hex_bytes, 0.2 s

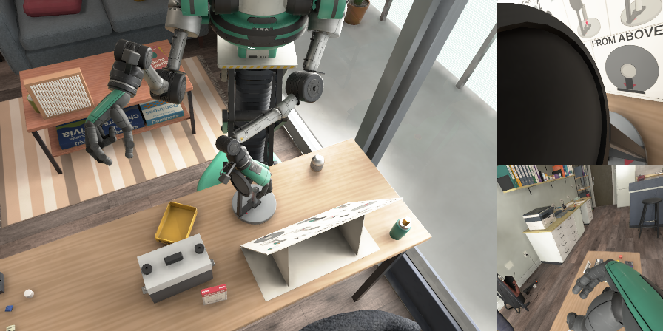R -248 614 472, 34 66 -67, -89 -1 -45, 27, tips 15 26 125, 24 67 126, 7 68 126, -10 40 66, -21 39 59. L 72 1022 645, -1 100 0, -97 -1 25, 19, tips 15 -24 125, 24 -55 126, 6 -60 126, -10 -41 66, -21 -39 60. Base. Camera 1109, 4 80 60, 100 -4 0

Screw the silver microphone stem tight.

800800800800800800B65800800800800800800800800800800800800800800800800800800800800800FAA80D7887E57F682A7F07FD82C7E58028017E08048007E2800800800
